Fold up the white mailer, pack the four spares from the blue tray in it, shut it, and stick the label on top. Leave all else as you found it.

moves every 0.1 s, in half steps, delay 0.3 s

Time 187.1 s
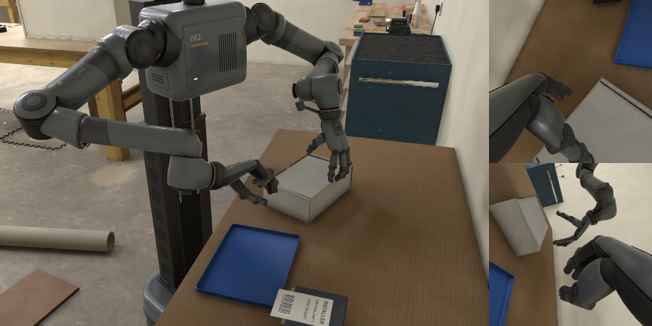C528 R510645469570571488557456569023t517528623i525568625m506568625r487540566e384592477 L555650529472591532456459580096t517513622i529396624m506393625r482393621e571595624

R485516398530538490500e511546524 L517490525505540524500
R485518398528538491500e516546521 L512496529487536515500
R483516399530538492500e521540514 L509502538470532508500
R483514399530538492500e526538511 L508506547460530503500
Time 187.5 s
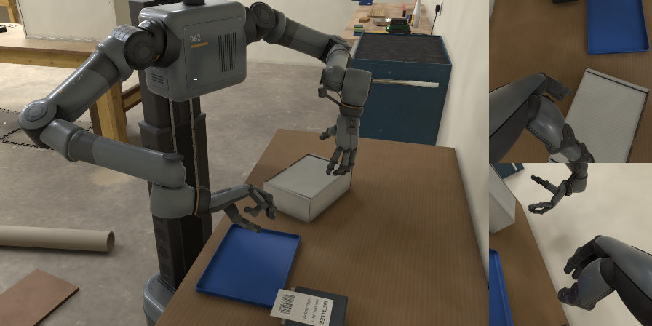C528 R507648446570570485570439537026t517525624i525568625m506568625r487540567e385602482 L559645534467579551494444582096t517513622i529396624m506393625r482393621e574591620

R485514401530538490500e530530500 L508512557454528503500
R486514400528538491500e531516488 L509516561453528501500
R490510425521528494500 L511516560453528501500
R494504466509514498500 L512518561454528503500
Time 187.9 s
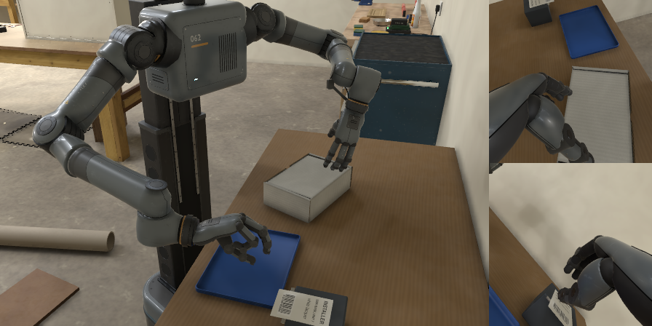C528 R503652423570570482571429500026t517525624i525568625m506568625r487540567e390610484 L561646542475589538518466592096t517513622i529396624m506393625r482393621e569586638

L510518563456528501500
L510520565454528500500e451494558
R501500502 L512522564453528501500
L510522563454528503500
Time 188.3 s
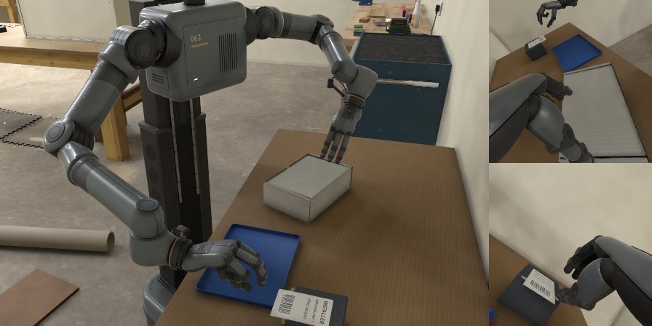C528 R501654410569569479566428479026t517525624i525568625m506568625r487540567e393610482 L564649555479597509538500592096t517513622i529396624m506393625r482393621e560577655

L507516545467522503500
L503508520
R500500500
hold
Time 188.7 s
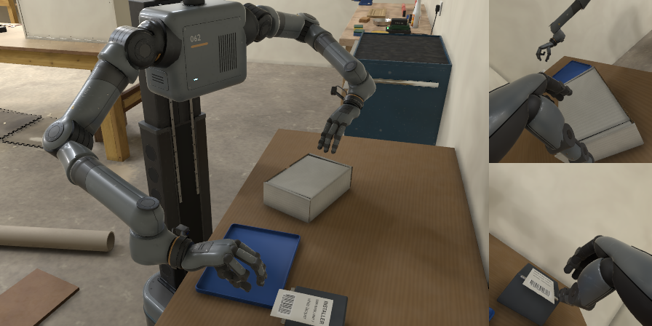C528 R501654410569569479566428480026t517525624i525568625m506568625r487540567e393610482 L566653566478596482554528579096t517513622i529396624m506393625r482393621e551582662

L497500500500500500500
hold
hold
hold
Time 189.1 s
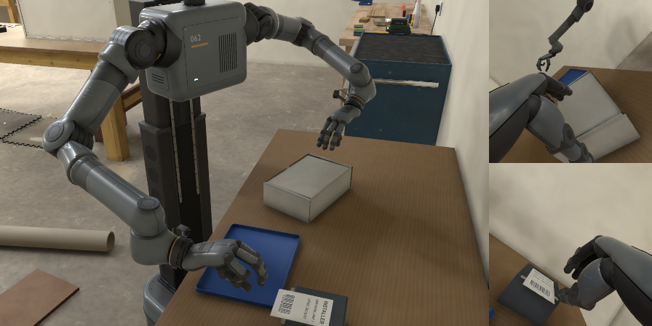C528 R502654410569570479567428480026t517525624i525568625m506568625r487540567e393610482 L566654568477594477557533575096t517513622i529396624m506393625r482393621e549584663

R500500500
hold
hold
hold
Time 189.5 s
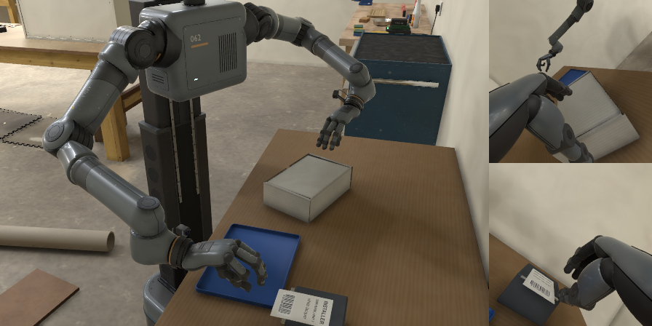C528 R502654411569570479567428480026t517525624i525568625m506568625r487540567e393610482 L566654569477594476557533575096t517513622i529396624m506393625r482393621e549584663

hold
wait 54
R501502502500500497500
R502524509496500485500
R502546516491500475500
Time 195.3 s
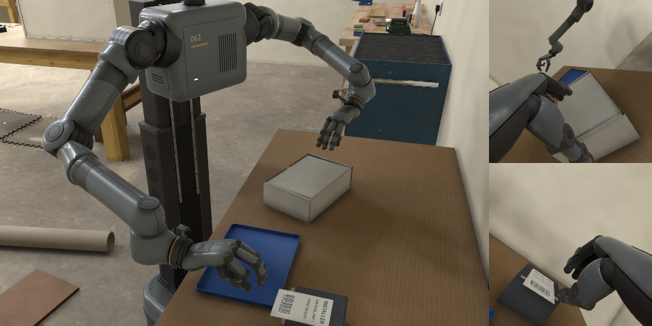C528 R502654411569570479567428480026t517525624i525568625m506568625r487540567e393610482 L566654569477594476557533575096t517513622i529396624m506393625r482393621e549584663

R502556516490500470500
R508552514490500470500
R526546508493502478500
R543534500496502485500
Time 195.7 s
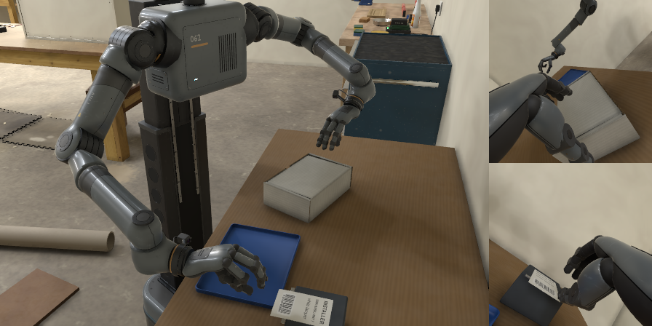C528 R502658412575561477559421482026t517525624i525568625m506568625r487540567e399620490 L566654569477594476557533575096t517513622i529396624m506393625r482393621e549584663

R545518493
R537508489
R520502493 L500500500
hold
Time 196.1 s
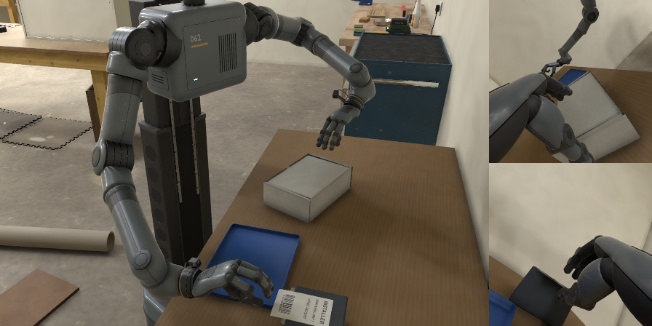C528 R507668414585546473544411487026t517525624i525568625m506568625r487540567e416629494 L566654569477594476557533575096t517513622i529396624m506393625r482393621e549584663

hold
hold
hold
hold
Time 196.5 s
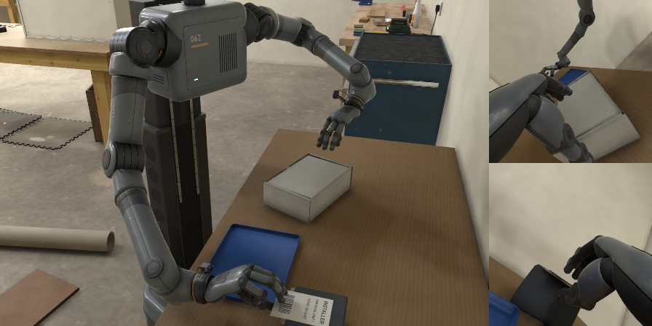C528 R513669413585545473543411487026t517525624i525568625m506568625r487540567e421629492 L566654569477594476557533575096t517513622i529396624m506393625r482393621e549584663

hold
R499500498
hold
hold
hold
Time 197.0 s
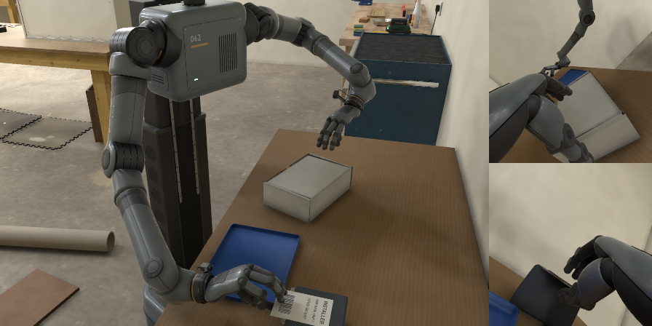C528 R512669412585546473544411486026t517525624i525568625m506568625r487540567e421629492 L566654569477594476557533575096t517513622i529396624m506393625r482393621e549584663

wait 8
R500498500t500503500i500499500m500498500
R503498500t500507500i500495500m500495500
Rm500494500
Rt500506500i500495500m500494500
Rt500506500i500495500m500494500
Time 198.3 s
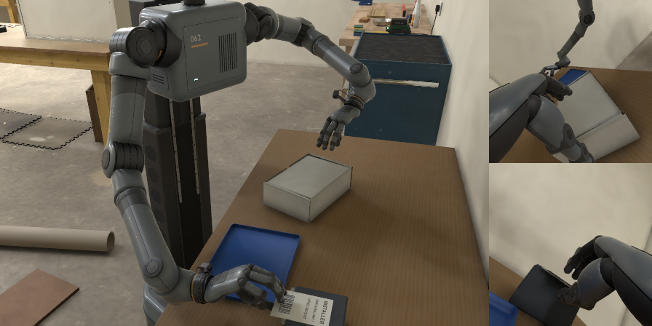C528 R512669412585546473543411486024t517527624i525567625m506567625r487540567e421629492 L566654569477594476557533575096t517513622i529396624m506393625r482393621e549584663

Rt500506500i500495500m500494500
Rt500506500i500495500m500494500
Rt500506500i499495500m500494500
Ri499495500m500495500
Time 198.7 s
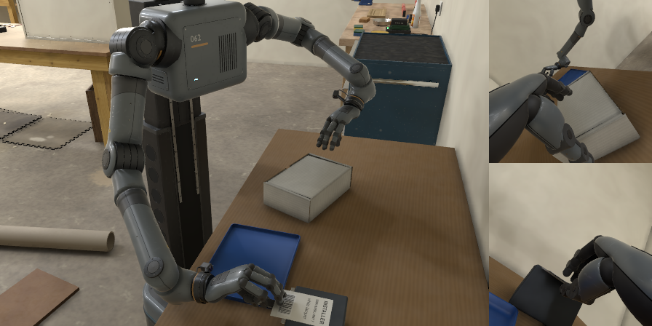C528 R513669412585546473544411486007t517536624i525560625m506558625r487540567e421629492 L566654569477594476557533575096t517513622i529396624m506393625r482393621e549584663

Rt500501499i499494500m500499499
Rt501509497i500497499m500495498r500500499
Rt502517494i500495497m500492496r500500497
Rt502522492i499493496m500490495
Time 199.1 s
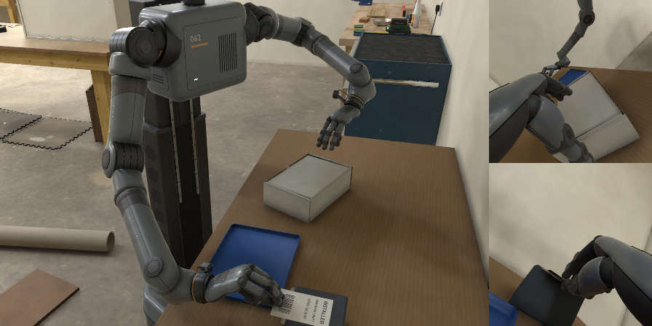C528 R513669412585545473543411487000t517538625i524555625m506555626r487540567e421629492 L566654569477594476557533575096t517513622i529396624m506393625r482393621e549584663

Rt502520492r500500497
Rm500489494r500500497
Ri499492496r500500497
Rt503517493r500500497
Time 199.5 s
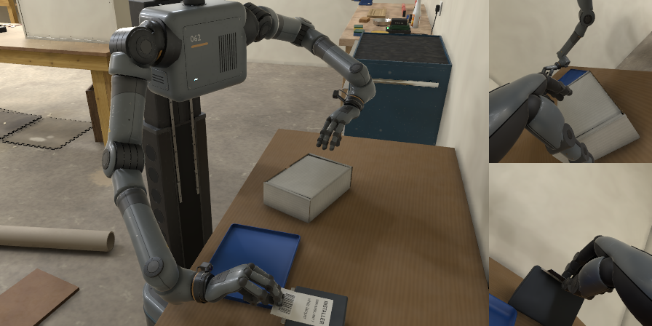C528 R513668412585545473543411487000t517542624i524555624m506555625r487540564e421629492 L566654569477594476557533575096t517513622i529396624m506393625r482393621e549584663

R497502500
R494500502r500501497
R488498504
R482494506
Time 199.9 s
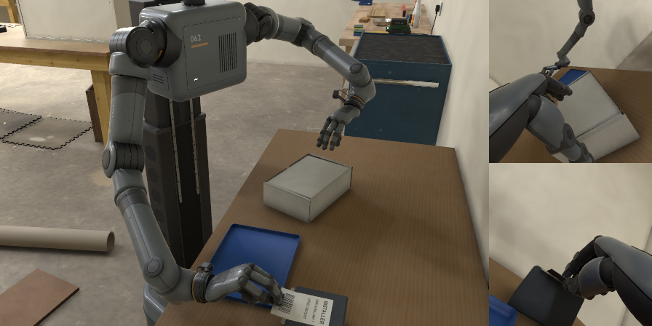C528 R513668412585545473543411487000t517542623i524555624m506555625r487541560e421629492 L566654569477594476557533575096t517513622i529396624m506393625r482393621e549584663

R473490508r500501498
R469478509
R463464511
R461438512
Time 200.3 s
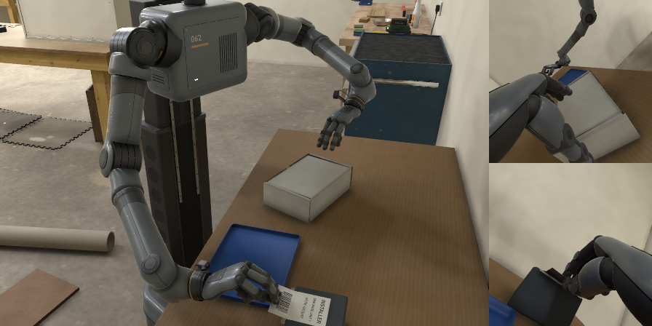C528 R510667413585545473543411487000t517543623i524555624m506554625r487542558e419629493 L566654569477594476557533575096t517513622i529396624m506393625r482393621e549584663

R464424512
R477446510
R495482504
L500500500
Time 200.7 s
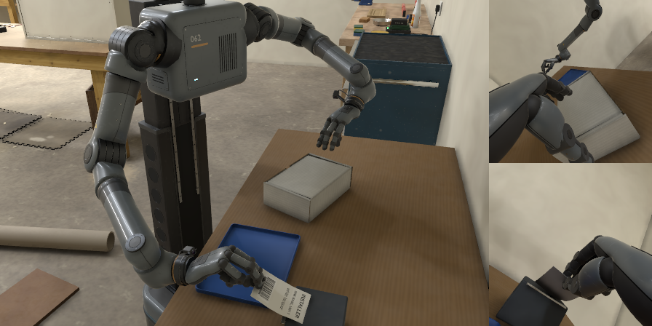C528 R502657415585546473544411486000t517543623i524555624m506553625r486542556e407629498 L566654568477594477557533575096t517513622i529396624m506393625r482393621e549584663

R503502498
hold
hold
R496498501 L500500500
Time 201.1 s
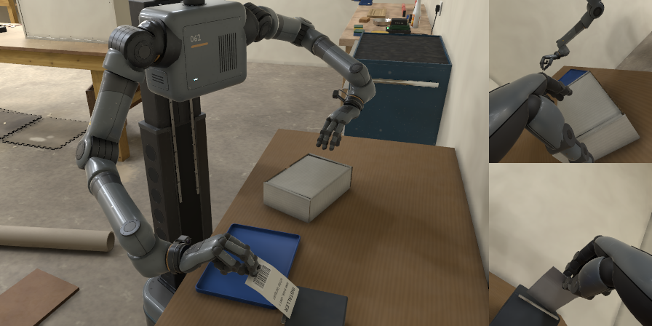C528 R501652416585546473544411486000t517543623i524555624m506553625r486542556e402627499 L566654569477594476557533575096t517513622i529396624m506393625r482393621e549584663

R496500501
hold
hold
hold
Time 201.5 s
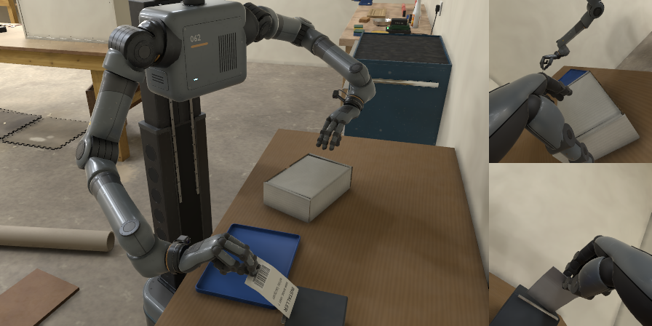C528 R500652416585546473544411487000t517543623i524555624m506553625r486542556e402627499 L566654569477594476557533575096t517513622i529396624m506393625r482393621e549584663

hold
hold
hold
hold
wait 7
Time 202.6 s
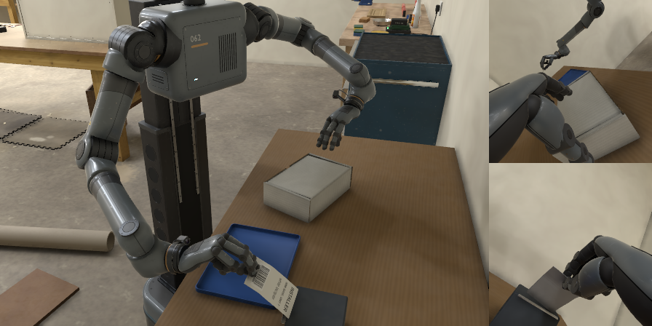C528 R500652416585546473544411487000t517543623i524555624m506553625r486542556e402627500 L566654569477594476557533575096t517513622i529396624m506393625r482393621e549584663

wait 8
Rt502515494i499490497r500501500
hold
hold
hold
hold
hold
hold
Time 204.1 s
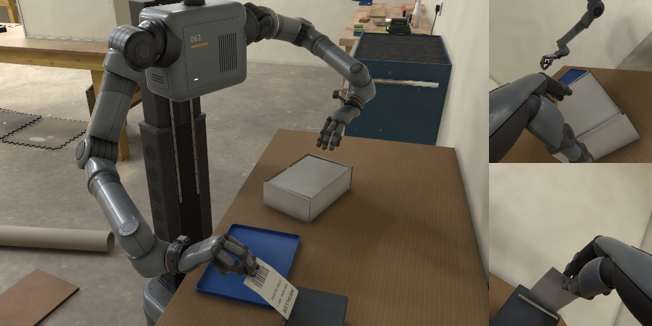C528 R500652416585546473544411487000t517542623i524555625m506553624r486543556e402627500 L566654569477594476557533575096t517513622i529396624m506393625r482393621e549584663

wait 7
R514482537500488500500 L495500504500502500500
R526464573500478500500e466486506 L493500508
R530456588498474501500 L493500508500502500500
R528456589498474501500
R530460588500476500500 L500500500
R531466587501476502500e476484495
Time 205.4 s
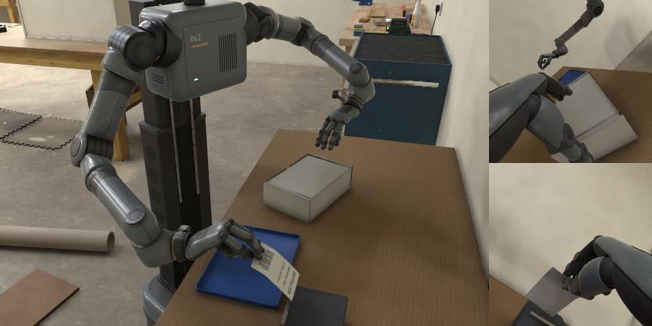C528 R504647427587546482545411491000t517542623i524555625m506553624r486543556e398626500 L565654569477594477558533575096t517513622i529396624m506393625r482393621e548584664

R533474588501472502500e483484488
R532482591500470500500e493490488
R533488593500470500500e501494489
R533492593500472500500e505496486
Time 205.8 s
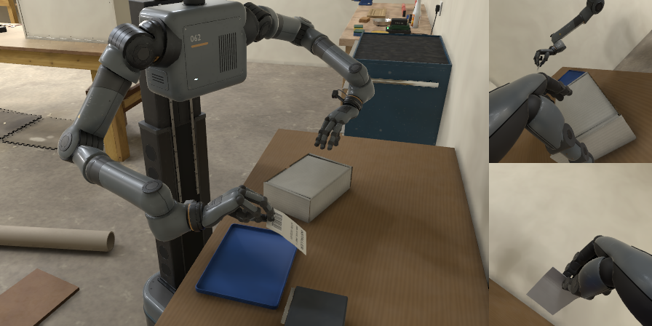C528 R511639447588547499547412500000t517542623i524555625m506553624r486543556e392623501 L565654570476594477558533574096t517513622i529396624m506393625r482393621e548584664

R533494593498472501500
R535492594498472501500
R535492594501472502500
R533492593501472502500e523500477
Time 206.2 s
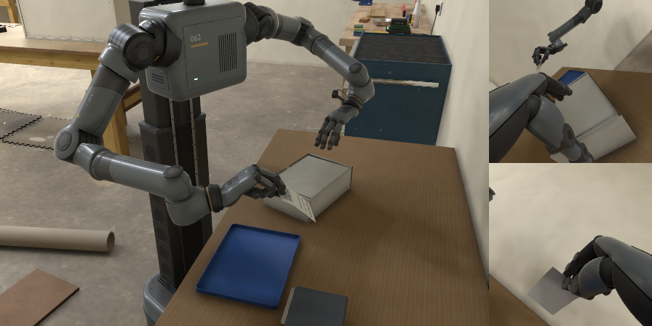C528 R518637469586547518546412511000t517542623i524555625m506553624r486543556e391621498 L565654570476594477558533574096t517513622i529396624m506393625r482393621e548584664

R535492592498470501500e528500471
R535496592498470501500e536504472
R535502594500472500500e541508481
R535508594501474502500
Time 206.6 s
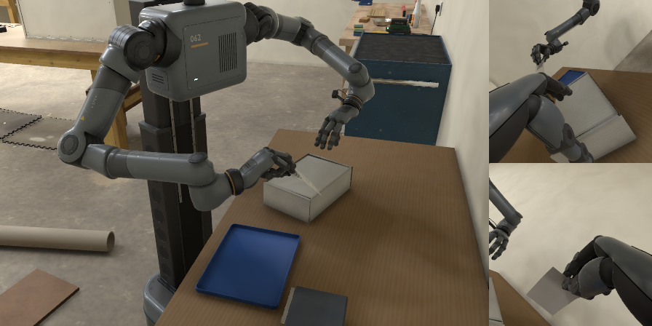C528 R525635491580548536544412521000t517542623i524555625m506553624r486543556e395621495 L565654570476594477558533574096t517513622i529396624m506393625r482393621e548584664

R533512593500472503500
R533514593498472501500
R533516593498472501500e561512491
R535518592498474501500e565512493
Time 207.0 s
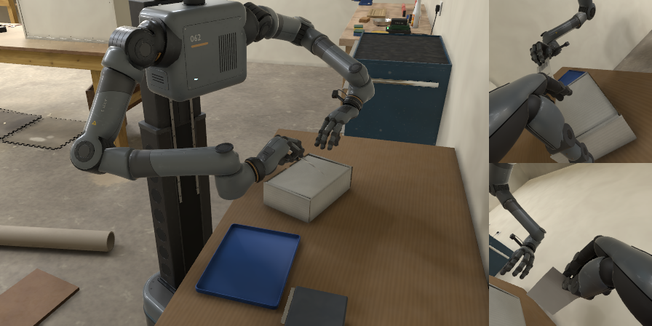C528 R532636512570549552539413530000t517542623i524555625m506553624r486543556e404623490 L565654570476594477558533574096t517513622i529396624m506393625r482393621e548584664

R538530582500480503500e565516506
R537542568501488502500e557518519
R521542537 L492504493
R503538508 L486510485
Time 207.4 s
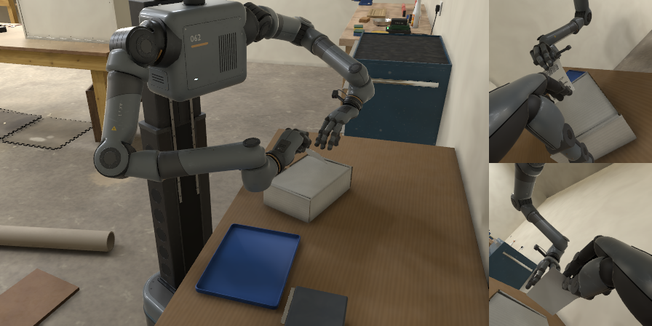C528 R540640533557550565533413538000t517542623i524555625m506553624r486543556e418626489 L565654570477594477558533574096t517513622i529396624m506393625r482393621e548584664

R491536489 L481514479
R487532483 L481520475
R489530486503500498500 L481530475
R491526489505500494500 L481536479
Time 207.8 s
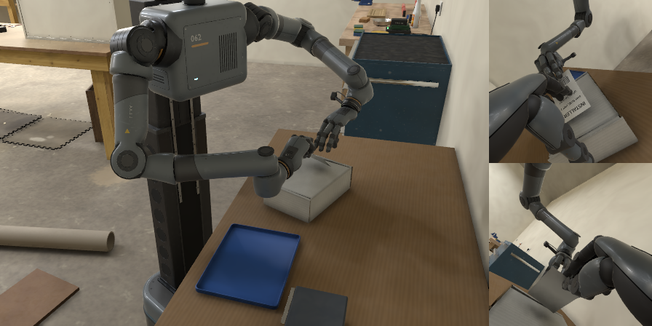C528 R543651540555550567532413538000t517542623i524555625m506553624r486543556e426630494 L563656567476594477558533574096t517513622i529396624m506393625r482393621e548586663

R493524490507500492500 L486538485e505520486
R494522492510500493500 L491536492
R495516494510500493500 L495532496
R496512495508500494500i499490495m500491495 L499526498
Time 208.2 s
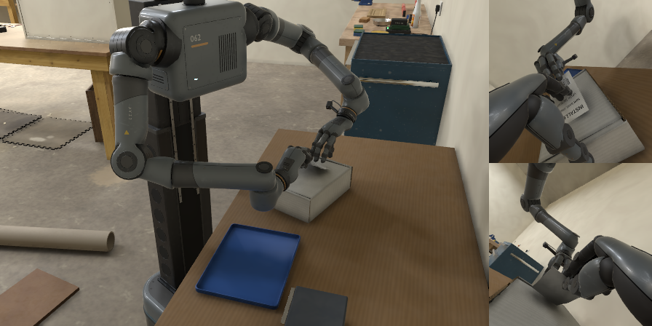C528 R541656537556546568529411536000t517542623i524555625m506553624r486543556e425631497 L559662562476594477558533574096t517513622i529396624m506393625r482393621e549590661

L500520500
L498516501
L498518501
L498520501m500502501
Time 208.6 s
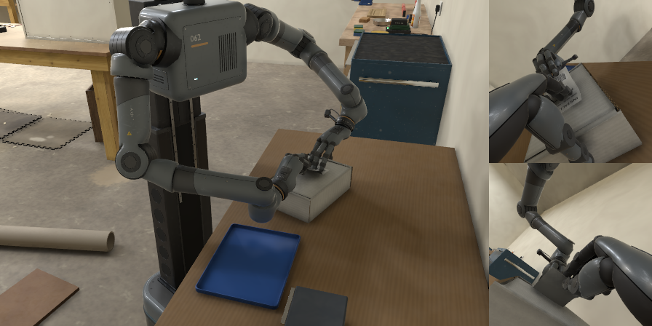C528 R540659536559539571525408530000t517542623i524554624m506553625r486543556e427633501 L558669561476594476558533574096t517513622i529396624m506392624r482393621e549595658

Li500498499
Lm500505502
Li500498499m500506503
Lm500507503
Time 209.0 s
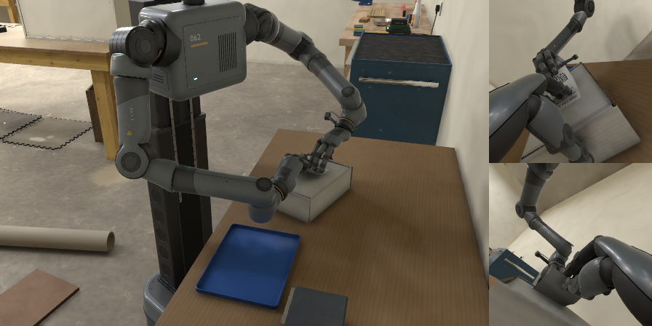C528 R540659536558539571525408530000t517542623i524554624m506554625r486543556e427633501 L559670562476593474558535574096t517513622i529395624m506389623r482393621e548596658

L497514500i500497499m500507503
Li500496499m500508503
hold
Li500499499m500509503
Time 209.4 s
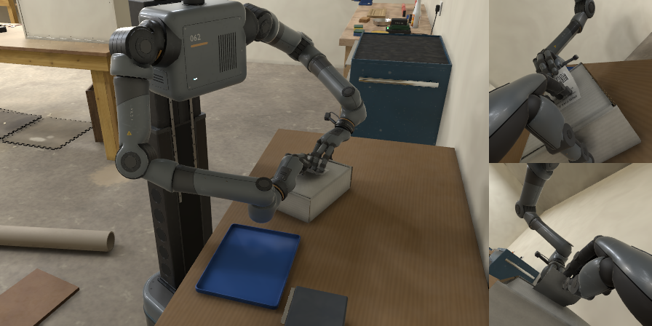C528 R540659536558539571525408530000t517542623i524554624m506554625r486543556e427633501 L558670562475593473558536573096t517513622i529396624m506390623r482393621e548596658

Li500501500
Lm500510503
hold
hold
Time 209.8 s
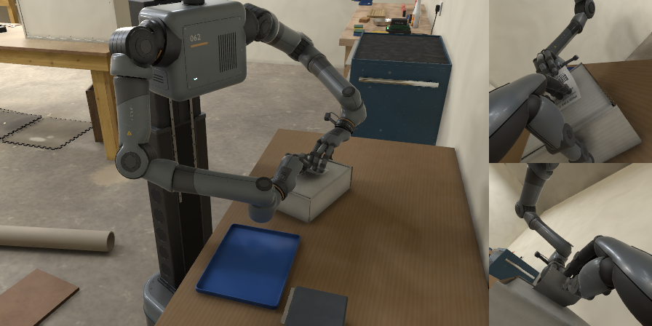C528 R540659536558539571525408530000t517542623i524554624m506554625r486543556e427633501 L558670562475593473558537573096t517513622i529393623m506390624r482393621e548597658

Lm500511503
Lm500511504
Lm500512504
hold
Lm500512503
hold
Lm500512503
hold
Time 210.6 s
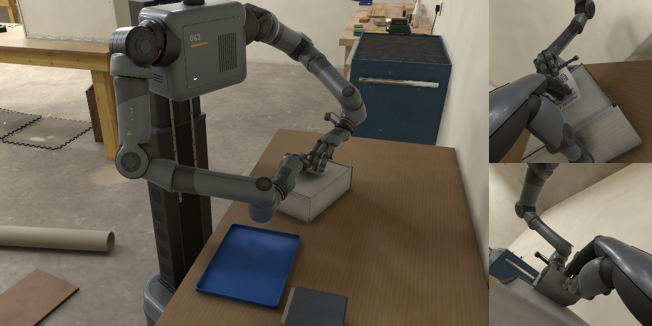C528 R540659536558539571525408530000t517542623i524554624m506554625r486543556e427633501 L558670561475593473558537573096t517513622i529394623m506391625r482393621e548597658

Lm500513502
hold
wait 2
Lm500513503
hold
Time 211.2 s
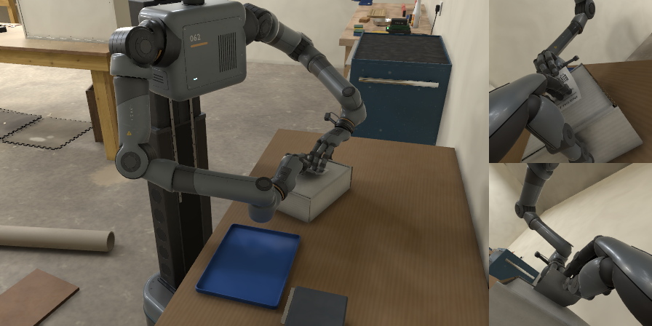C528 R540659536558539571525408530000t517542623i524554624m506554625r486543556e427633501 L558670561475593473558537573096t517513622i529394623m506392624r482393621e548597658

hold
hold
Lm500514503
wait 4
Ri499491497m500489494
Lm500515503
hold
Rt502512496i499493498m500492496
R503500500498500501500t501504499i500498499m500497499
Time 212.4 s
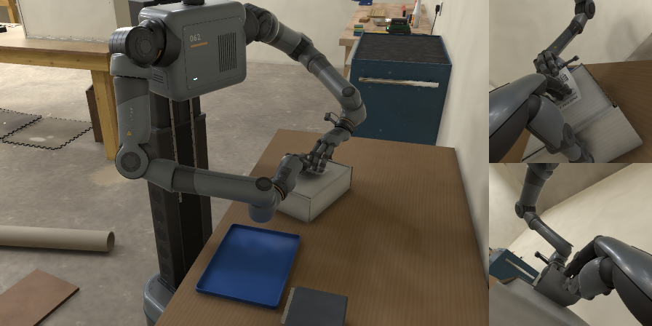C528 R540659536558539571525408530000t517542623i524554624m506554625r486543556e427633501 L558670561475593473558537573096t517513622i529394623m506392624r482393621e548597658

R503498500495500504500t500499500i500501500m500501500
R504496502487500513500t500499500i500501500
R505494504477500520500t500499499i500502499m500502499e486478453
R505492504473500524500t500500499i500503500m500503500
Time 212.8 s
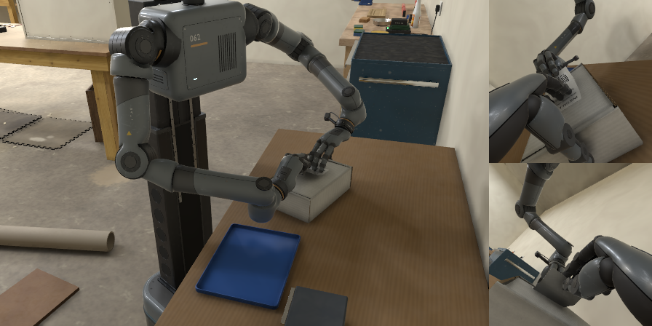C528 R540659536558540571525408531000t517541624i524555625m506554625r486543556e427633501 L558670561475593473558537573096t517513622i529394623m506392624r482393621e548597658

R505492504473500524500t501497499i501506500m500506500r500499502 Lm500516502
R504492505473500524500t501490499i501511501m500510500r500499505
R502492503473500524500t501490499m500509500r500499505
R500494500473500524500t502492499i500505500r500499505
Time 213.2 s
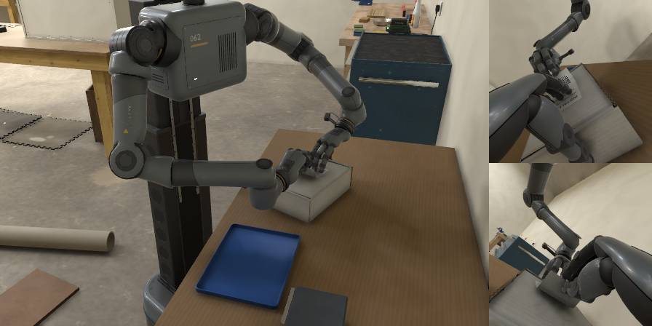C528 R541658537550560562538420546005t516535624i524558624m506557625r486543556e425627489 L558670561475593473558537573096t517513622i529394623m506392625r482393621e548597658

R498494497471500522500m500502500r500499505e526438432
R493492490479500516500r500499504 Lm500516503
R488492484489500509500t502501499r500499503
R484494479
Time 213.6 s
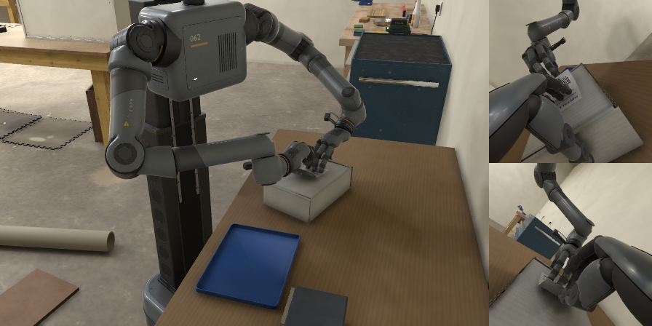C528 R541658537540577549549436560027t516524623i525567625m506566625r487542562e428619478 L558670561475593473558537573096t517513622i529394623m506392624r482393621e548597658

R483494475t500502500
R482494473504500499500t499503501 Lm500516502
R481496475506500498500
R488498484503500498500 L502514503
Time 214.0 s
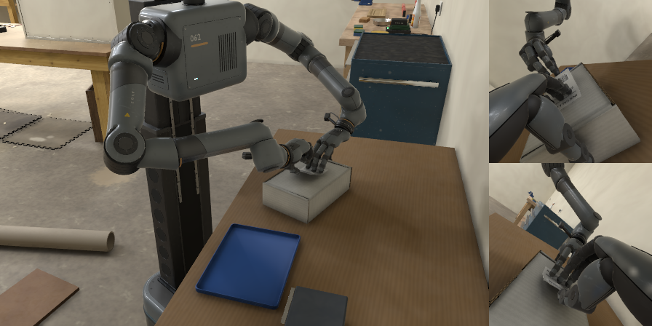C528 R539656535534585541553447566026t518524622i525567624m506567625r487540566e429612471 L558670561475593473558537573096t517513622i529394623m506393625r482393621e548597658

hold
hold
hold
hold
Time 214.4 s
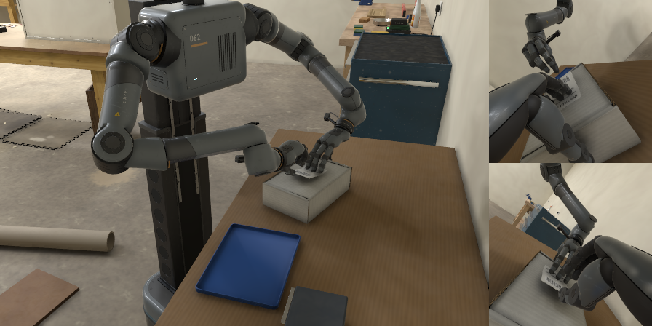C528 R534655530535583543552444564024t517527623i525567624m506567625r487540566e423611471 L558670561475593473558536573096t517513622i529394623m506393625r482393621e548597658

Lm500515502
R506502498
hold
hold
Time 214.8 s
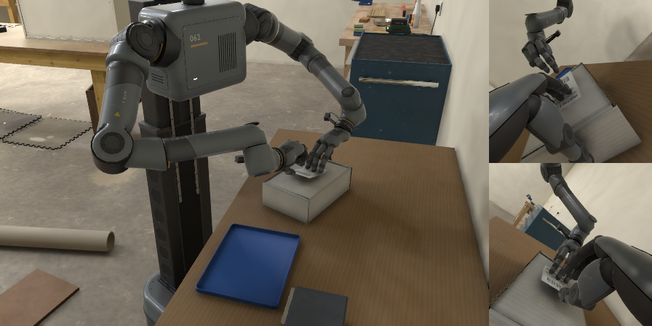C528 R535655530535583543552444564023t517527623i525567624m506567625r487540566e423611471 L558670561475593473558536573096t517513622i529394623m506393625r482393621e548597658

R503502498
Lm500515502
hold
Lm500514502
